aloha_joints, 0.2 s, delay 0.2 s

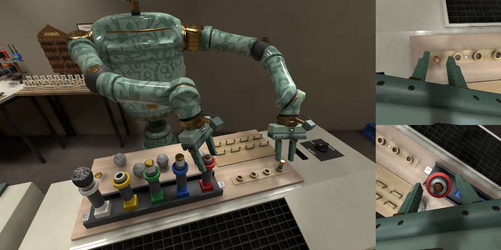R joints 81 -14 -79 45 89 -83 37, 567 144 141, 26 26 -93, 71 -71 0, 64. L joints 81 62 -98 77 101 -51 14, 565 437 67, 41 -11 -91, -26 -97 0, 34. Torso joints 408. Base. Camera 902 18 523, -80 17 -58, 23 97 -4
[1.408, 1.081, -1.711, 1.339, 1.770, -0.897, 0.252, 0.30, 1.411, -0.247, -1.373, 0.784, 1.560, -1.448, 0.654, 0.59, 0.408, 0.000, 0.000, 0.000]

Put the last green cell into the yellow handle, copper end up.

[1.378, 1.065, -1.710, 1.313, 1.761, -0.864, 0.234, 0.30, 1.412, -0.249, -1.372, 0.779, 1.561, -1.448, 0.651, 0.59, 0.408, 0.000, 0.000, 0.000]
